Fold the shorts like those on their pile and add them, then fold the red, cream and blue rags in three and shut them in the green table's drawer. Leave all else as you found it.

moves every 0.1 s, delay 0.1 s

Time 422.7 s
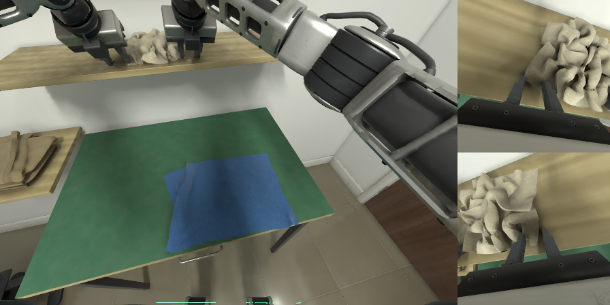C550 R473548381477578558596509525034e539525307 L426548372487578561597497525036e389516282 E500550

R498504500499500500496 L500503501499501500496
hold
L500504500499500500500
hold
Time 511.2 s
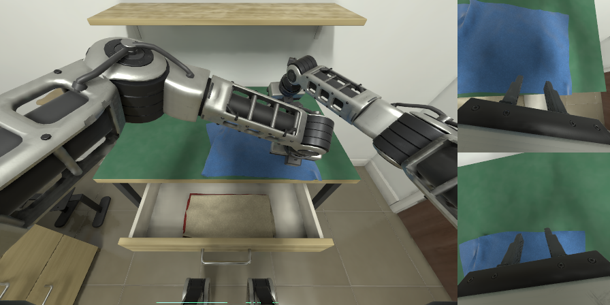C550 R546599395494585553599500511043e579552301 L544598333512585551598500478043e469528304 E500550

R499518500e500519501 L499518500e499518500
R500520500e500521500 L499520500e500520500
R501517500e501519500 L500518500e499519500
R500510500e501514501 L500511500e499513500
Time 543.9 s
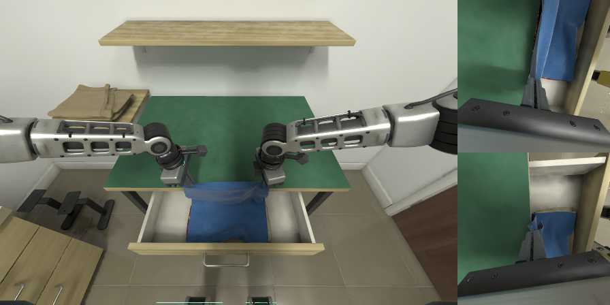C550 R531625322507600505520503402002e590540299 L469624321519598502494503400002e399542290 E500550

hold
hold
hold
hold
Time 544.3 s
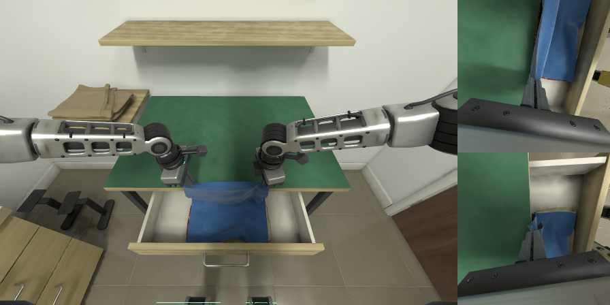C550 R531625322507600505520503402002e590540299 L469625321519598502494503400002e399543290 E500550

R500501498 L500501498
R500503496 L500503495e500497501
R500506492499500500500 L500506492499500500500
R500509489498500500500 L500508490
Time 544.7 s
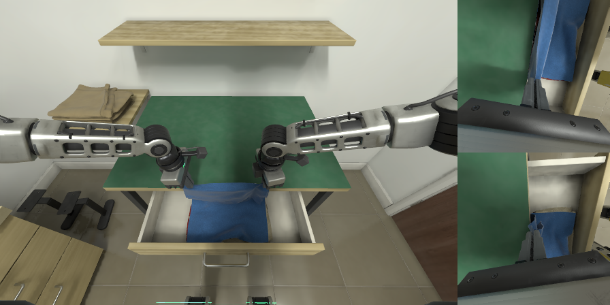C550 R531625321507600505520503402002e590540299 L469625320519598502494503400002e399542291 E500550

R500510487498500501500 L500510487498500500500
R500511486498500501500 L500511486498500500500
R501511486498500500500 L500511486498500500500
R500511486498500500500e498504500 L500512486498500500500
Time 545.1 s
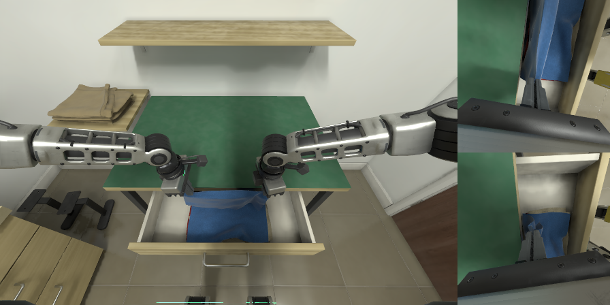C550 R531630315507600502520500402002e591543299 L469629315519598499494500400002e399544290 E500550

R500511487497500500500 L500512486497500500500
R500512487497500500500 L500512487497500500500
R500512487497500500500 L500512487497500500500
R500512486497500500500 L500512487497500500500
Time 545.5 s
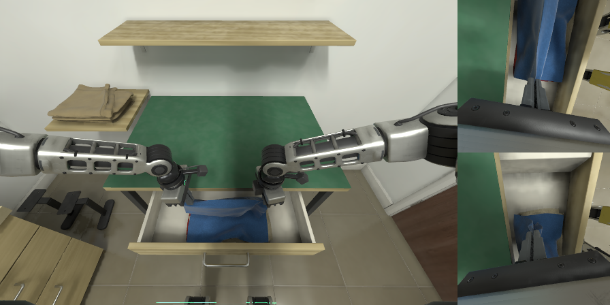C550 R531635309507600498520496402002e590545298 L469635309519598495494496400002e399547289 E500550

R500512487497500500500 L500512487497500500500
R500513487497500500500 L500513487497500500500
R500513487497500500500 L500513487497500500500
R500513487497500500500 L500513487497500500500
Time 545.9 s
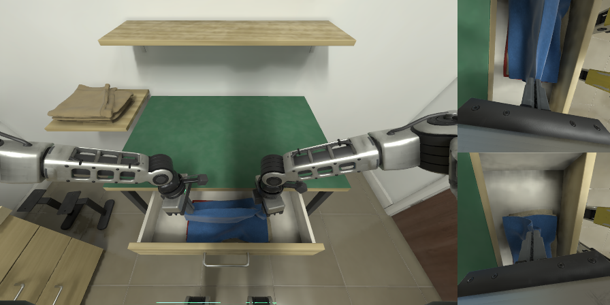C550 R531640304507600493520492402002e589549297 L469640303519598491494492401002e399550288 E500550

R501512488497500500500 L500512488497500500500
R501512488497500500500 L500513487497500500500
R500513488496500500500 L500513488496500500500
R500513487496500500500e495506500 L499513487496500500500
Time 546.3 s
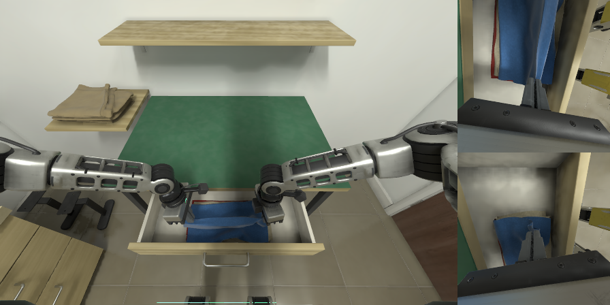C550 R531645298507599489520488403002e589553296 L469646298519597486494487401002e400553287 E500550

R500513487495500500500 L499513488495501500500
R500513488495500500500 L500513488495501500500
R500513489495500500500 L500512489495500500500
R500511490496500500500 L500511489496500500500
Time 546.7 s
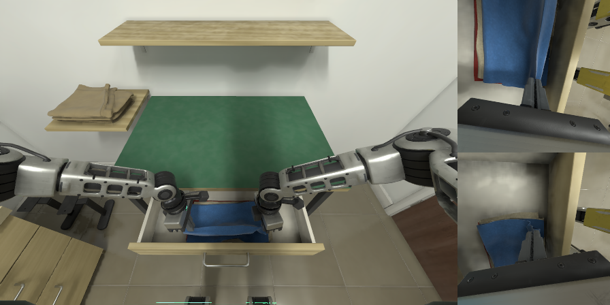C550 R531651293507598482520481404002e587556296 L469651293519596479493480402002e402557287 E500550

R500508492497500500500 L500509492497500500500
R500505494498500500500 L500506495498500500500
R501503497
hold
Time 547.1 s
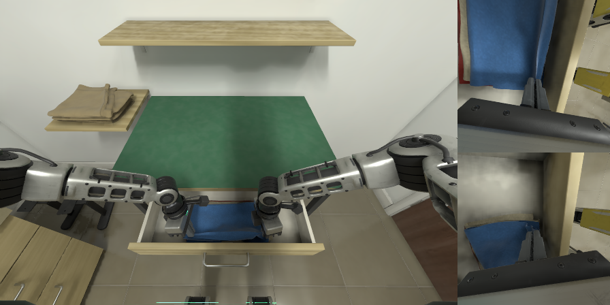C550 R531654290507597478520477405002e586559295 L469654290519595476493476403002e403559286 E500550

R500500500
L500500500
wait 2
R500501499 L500501499
R500503498500500500512 L500503497500500500512
R500503497 L500502496
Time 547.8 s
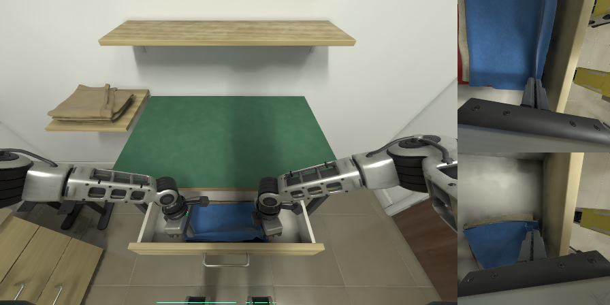C550 R531655290507597478520477405002e586559295 L469655290519595476493477403007e403559286 E500550

R500501497 L500500497
R500499497 L500499497
R501497497 L500498497
R500492498 L500493498
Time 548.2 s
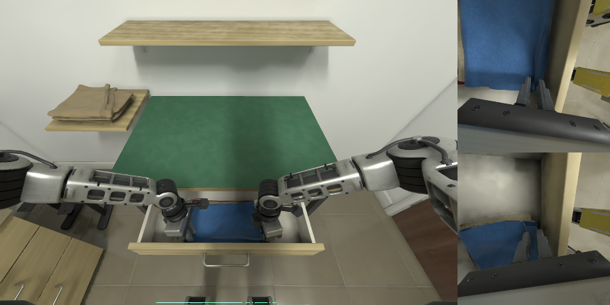C550 R531655288507597478520477405014e586560295 L469655288519595476493477403014e403560286 E500550

R500488499 L499488499e497491503
R500483500 L500483501
R501480502 L500480502
R502478505502498500500 L498478504502499500500
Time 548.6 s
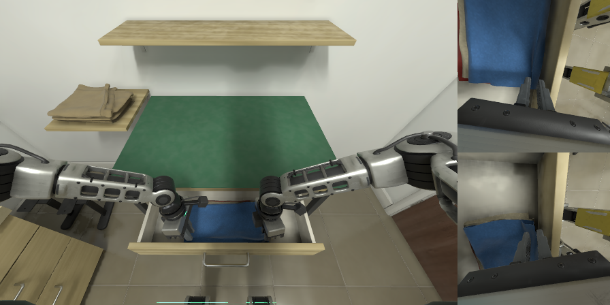C550 R532649288507597478520477405014e588557295 L469649288519595476493477403014e401557287 E500550

R504478508505495499504e506483504 L495478506504498501500
R506478509506494499500e506481504 L493478507506498501500
R506478509506494499500 L493478508506498500497
R506478508506495499500 L493478508506499500500
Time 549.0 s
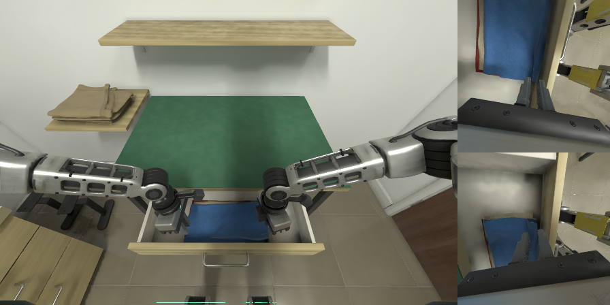C550 R533639291509599485526483405018e591550296 L467640290519597483496483402013e397551285 E500550

R505480508506495499500 L494479507505499501500
R503487505504497500500 L497487504503499501500
L499496501
L500500500
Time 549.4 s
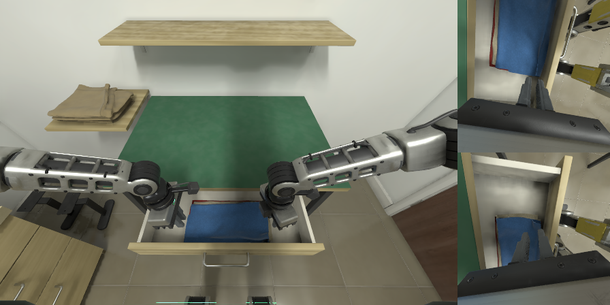C550 R535633294510599493531490406018e594545296 L465633293519598489497489401011e392546283 E500550

hold
R499501500
R496503501499501500500 L503503502
R491506503498502501494 L508506503499500501503
R485511505497503501500 L513511505498500502500
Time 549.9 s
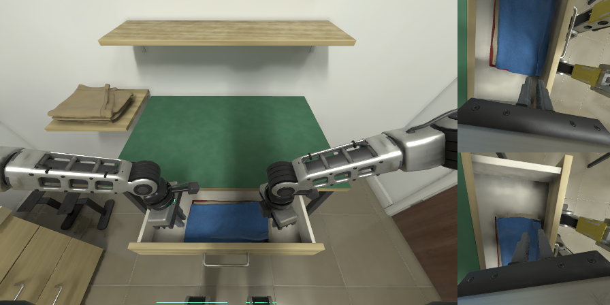C550 R535633294510599492531489405018e593545296 L465633293519598489497489401011e393547284 E500550

R481516505496504501495 L516515507497500503493
R480520505495506502500 L515520507496500504500
R482522504495506502494e482515503 L513522505496500504493
R487524503495506502500e485514501 L510523504496500504500
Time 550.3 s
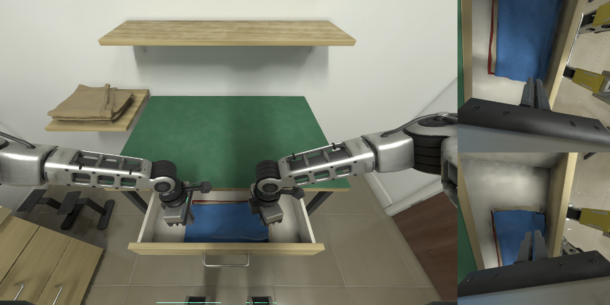C550 R527639296507599486525484404006e587551298 L471639296514598484498485401005e402551289 E500550

R491524501496506502500 L506524502496500504500
R496524499496504501500 L503525500496500503500
R499523499497501500500 L501524499497500501500
R500519499498500500500 L500518499498500500500
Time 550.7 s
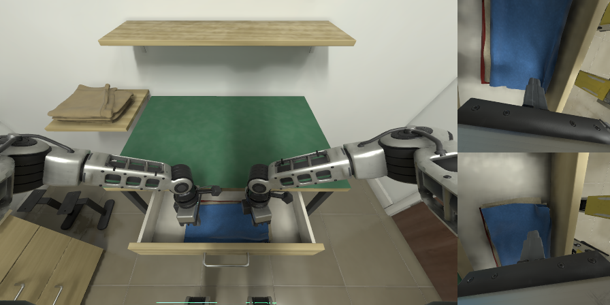C550 R523650297504598478518478404000e581558298 L474650296509597478499478402000e410558293 E500550

R500513499 L500512499
R500508496 L500508496499500500500
R500506493500500500500 L499506493
R500504491 L500504491e499500500
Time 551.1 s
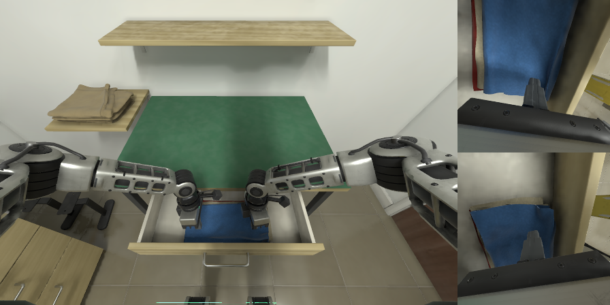C550 R523656296504597477518476405000e579562296 L474656296509597476499476403000e413562292 E500550

R500503490 L500503490
R501502490 L500502491
R500501490 L500501490
R500500491 L500500490
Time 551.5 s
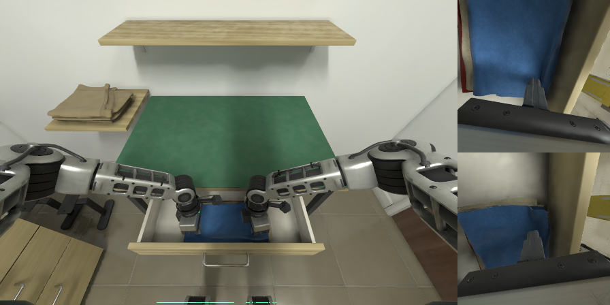C550 R523657292504597476518476405000e580563296 L474657292509597476499476403000e412562291 E500550

R500500490e501498500 L500500490
R500500490 L500500490
R500500491 L500500490
R500500494
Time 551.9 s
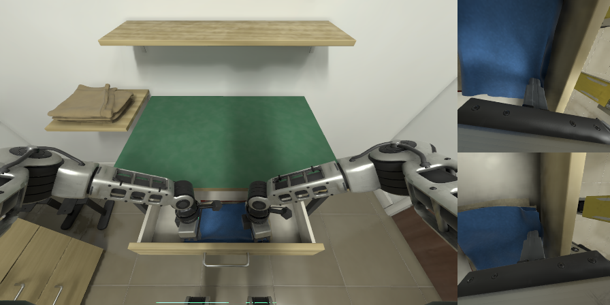C550 R523658288504597477518476405000e580563295 L475657287509597476499476403000e412563291 E500550

L500500498
R500500500
hold
L500501500
R500502500 L500503500
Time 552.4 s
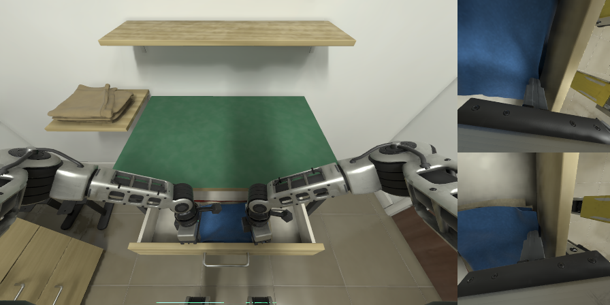C550 R523658286504597476518476405000e580563295 L474657286509597476499476403000e411563290 E500550

R500504500 L500504500
R500505500 L500505500
R500506500 L500506500
R500506500 L500506500
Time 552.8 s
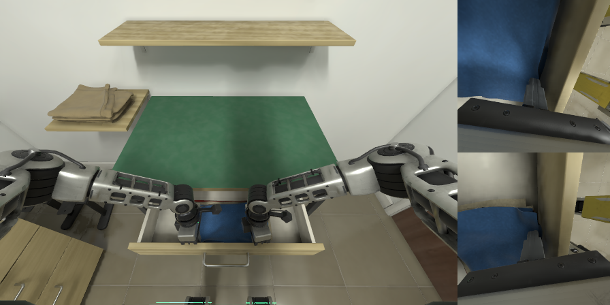C550 R523659286504597476518476405000e580564295 L474659286509597476499476403000e412564290 E500550

R500505500 L500505500
hold
hold
R500500500500500501500
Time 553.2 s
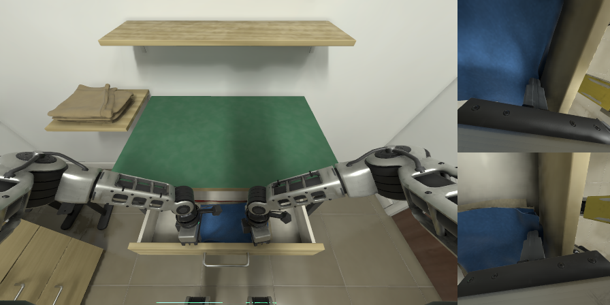C550 R523661286504597476518476405000e579565294 L474661286509597476499476403000e412565290 E500550

hold
hold
hold
hold
R500494500 L500494501501500500500
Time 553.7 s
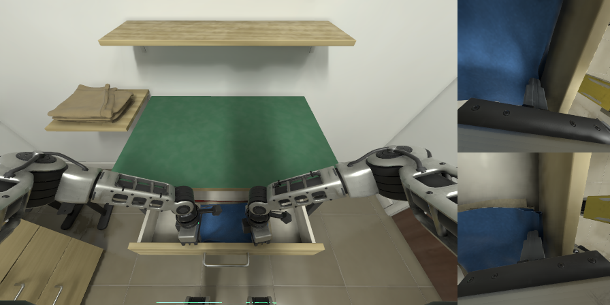C550 R523661286503597476518476405000e580565294 L474661286509597476499476403000e412565290 E500550

R500487501 L500487502
R500478503501500500500 L500478503501500500500
R501471504502499499510e507482507 L499471503502500500500
R503466505503496500508e510477508 L498468502503500499500
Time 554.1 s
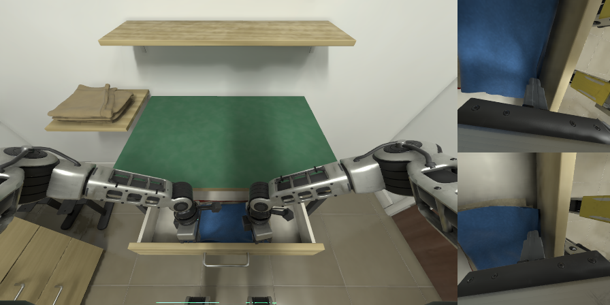C550 R523654287503597477518477404002e582562295 L474654287509597477499477403000e410562290 E500550

R507466504503492501500e514476505 L496469501504499498500
R514467504503490502506e520475501 L493471501505499497500
R521468505503490502512 L490473501505499497500
R525471505503491502500 L487477499505499497500
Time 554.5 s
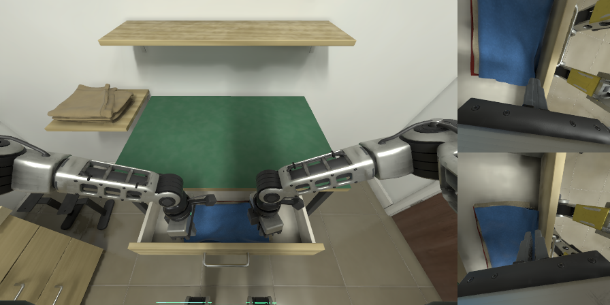C550 R528639289503598483529482406018e588552297 L472641287512598484499484401000e403554289 E500550

R526475504503491501500 L487480499504499498500e480483490
R522482503502493501500 L489486499503499498500
R516488502501495500500 L492492500502499499500
R508494501 L495497499
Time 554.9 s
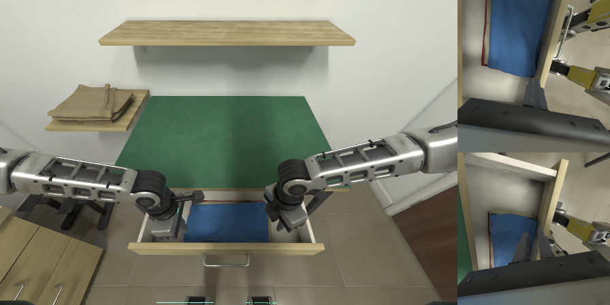C550 R537630291503599487540487409018e599543293 L467633287516598490501490401000e395548285 E500550

R503498501500499500503
hold
hold
hold
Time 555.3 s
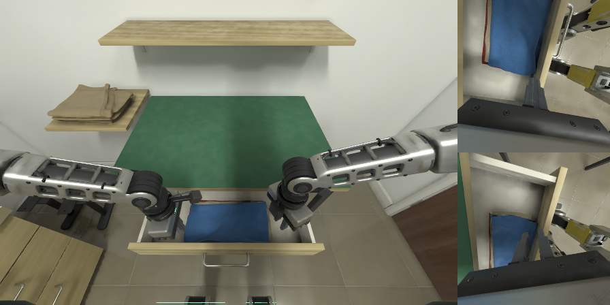C550 R539629291503599487542487410018e601541292 L466633287516598490501490401000e393547284 E500550

R499500500500501500503
hold
hold
hold
R503498499500498500500 L498500496501500500500
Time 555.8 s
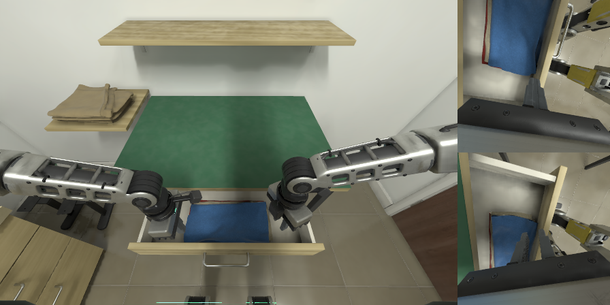C550 R539629291503599487541487410021e601542292 L466633287516598490501490401000e393547284 E500550

R506496498501495501505 L496500492
R511492497501492502500 L493500487502500499500
R514489497501489503506 L491501483504500499500
R516487496501487503500 L489503480505500499500
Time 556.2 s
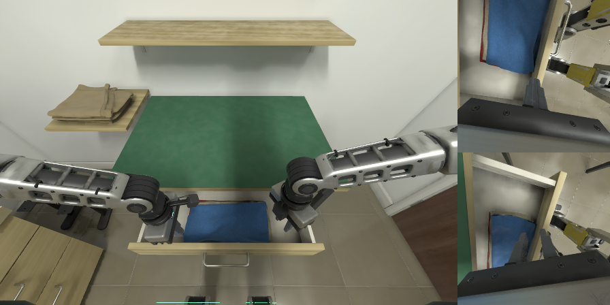C550 R541627290503599488547488413026e604540290 L465633284516598492501492400000e391547281 E500550

R518487495502486503509e518485484 L489504480505500499500
R519486496502485502500 L489509480505500499500
R519487496502485502508 L489514481506500500500
R519488495502485501500 L492518486506500500500
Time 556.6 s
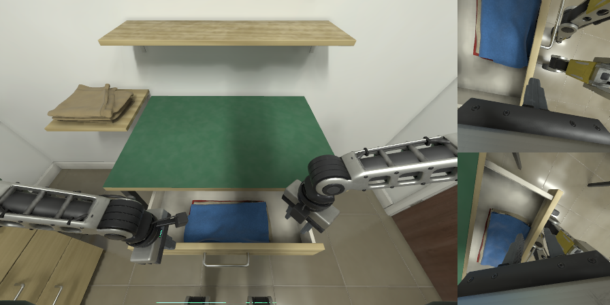C550 R549621288500600491564493424040e612534283 L460635276518598499501499400000e386549273 E500550

R520489494502485501508 L496520493506500500500
R519489494502486501500 L498521498506500500500
R518491494501488500503e517499473 L499519500505500500500
R515493495501491500500e512501477 L500515501504500500500
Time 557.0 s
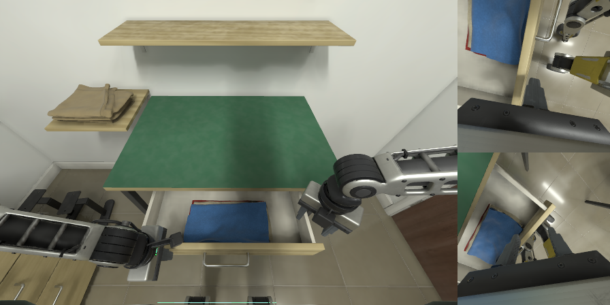C550 R557616286500600494579497439056e620530273 L458643272518598508501508400000e385554269 E500550

R511496497500494500500e507502484 L501510501503500500500
R505498499500496500500e504501492 L500505501
Re501501498
hold
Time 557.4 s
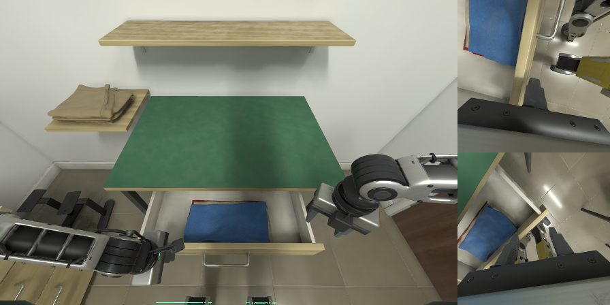C550 R561614285500600495585497448059e624531265 L458648272518598512501512401000e386558268 E500550

hold
R500500500 L500501503501500500500
L500501506503500500500
L500501511505500500500
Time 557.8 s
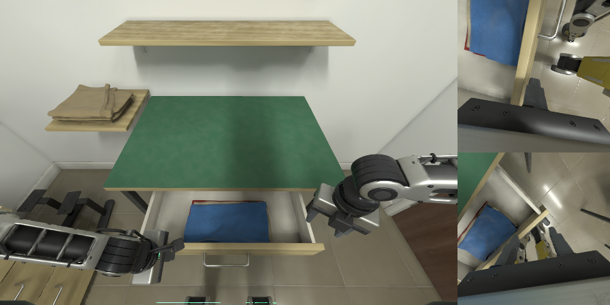C550 R561614285500600495586497448059e624531265 L458648273518598513501514401000e386557268 E500550

L500502515506500501500
L500503519507500501500
R500500500 L500504523509500500500
L500504523509500500500
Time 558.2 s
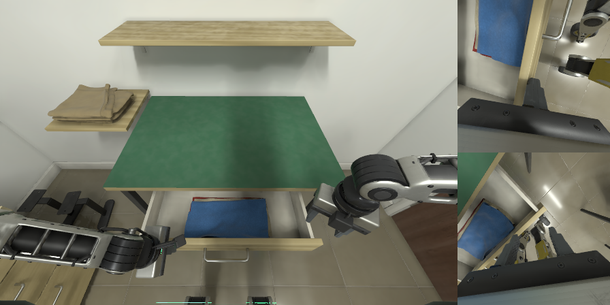C550 R561614285500600495585497448059e624531265 L458649279517596522500522402000e387559268 E500550

L500503522510500500500e503503503
L500503522512500500500
L500503522514500500500
L499504522515500500500
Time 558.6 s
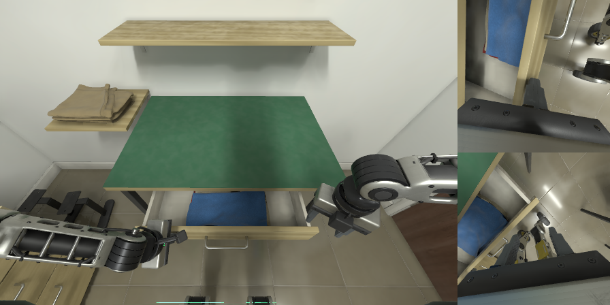C550 R561614285500600495585497448059e624531265 L458650288517591537500537407000e388560269 E500550

L499503522515500500500
L499503523515500500500
L500503522515500500500
L500503522515500500500
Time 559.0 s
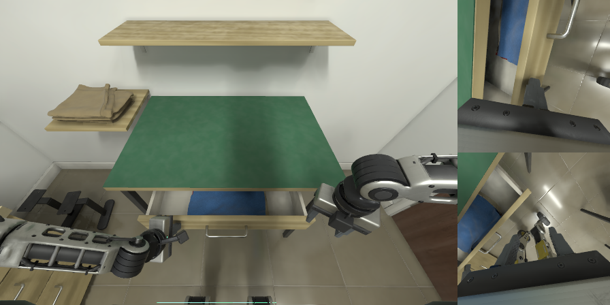C550 R561614285500600495585497448059e624531265 L457651297517581556500557418000e389564266 E500550

L500503521515500500500
L500503521514500500500
L500503520512500500500e508509502
L500502520512500500500e509508503
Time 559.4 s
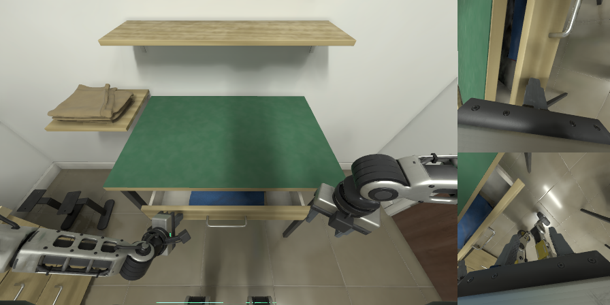C550 R561614285500600495585497448059e624531265 L458652306517567572500573432000e391570265 E500550

L500502520512500500500e509509503
L500503520511500500500
L500503520511500500500
L500502520511500500500
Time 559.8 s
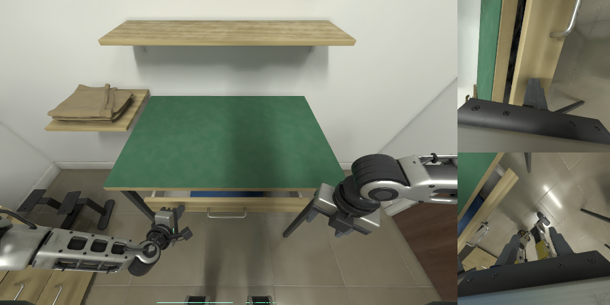C550 R561614285500600495585497448059e624531265 L458653314517554583500584445000e395573266 E500550

L500502520511500500500
L499502519510500500500
L499502519509500500500
L499502518508499500500
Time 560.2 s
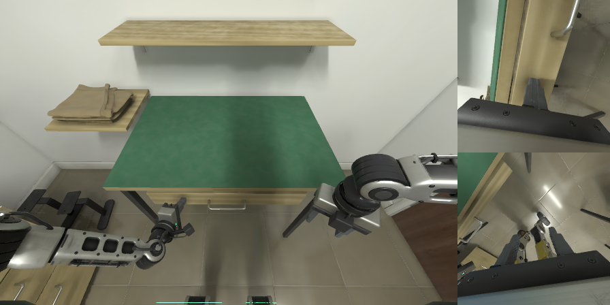C550 R561614285500600495585497448059e624531265 L457653322517540590500591460000e399577266 E500550

L499502517507499500500
L500502513505500501500
L500502509503500501500
hold
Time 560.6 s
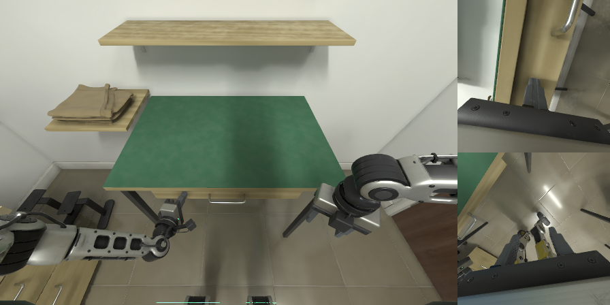C550 R561614285500600495585497448059e624531265 L457654328517531594500595469000e404580267 E500550

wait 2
L500500501
L500500503
L500500505
L500500506
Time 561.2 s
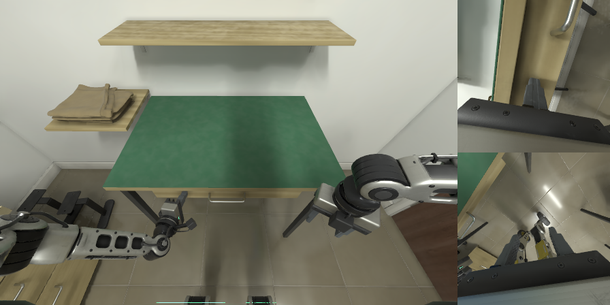C550 R561614285500600495585497448059e624531265 L457654329517531594500595469000e404581267 E500550

L500500506
L500500506
L500500506
L500500506501500499500
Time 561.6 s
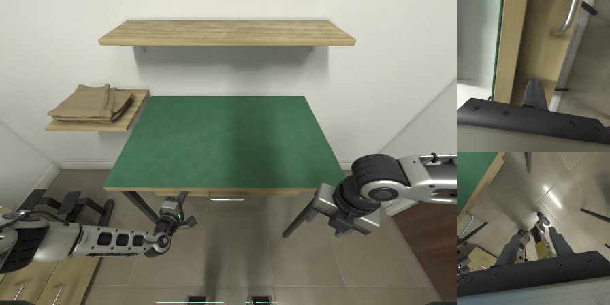C550 R561614285500600495585497448059e624531265 L457654330517531594500595469000e405581268 E500550

L500500506e504499505
L500501506
L500501506
L500501505
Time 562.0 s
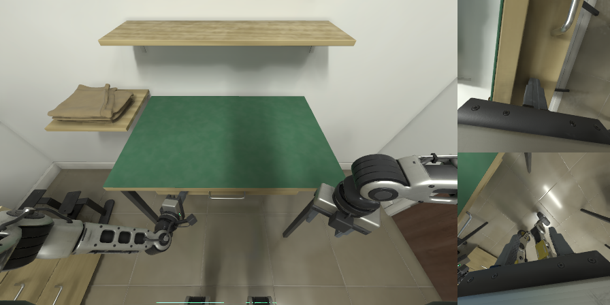C550 R561614285500600495585497448059e624531265 L457654332517529594501595470000e406581269 E500550

L500500505
L500500506
L500500506
L500500507
